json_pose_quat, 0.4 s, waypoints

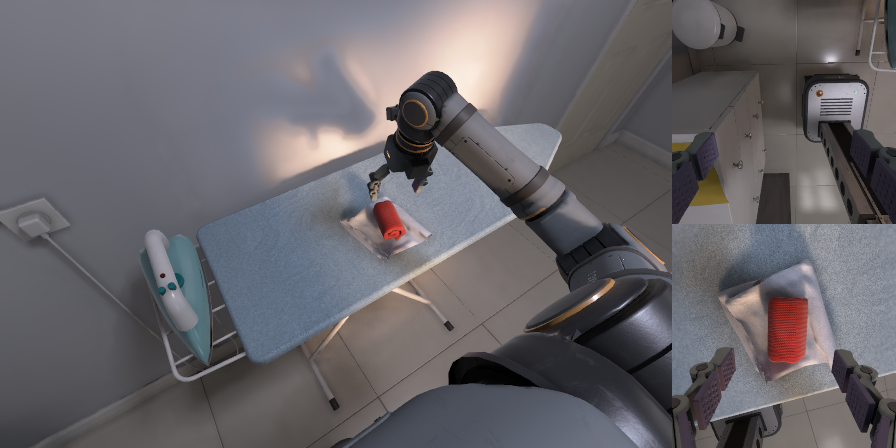R 472 -400 1022, 19 -6 -98, -30 -95 0, 83. L 402 337 1197, 0 0 -100, 0 -100 0, 106. Camera 119 -40 1501, 54 -33 -77, -52 -85 0
{"right": {"position": [0.472, -0.400, 1.022], "rotation": [0.015, 0.983, -0.151, 0.101], "gripper": 0.083}, "left": {"position": [0.402, 0.337, 1.197], "rotation": [0.000, -1.000, 0.000, 0.001], "gripper": 0.106}}

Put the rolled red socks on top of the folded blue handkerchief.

{"done": true}
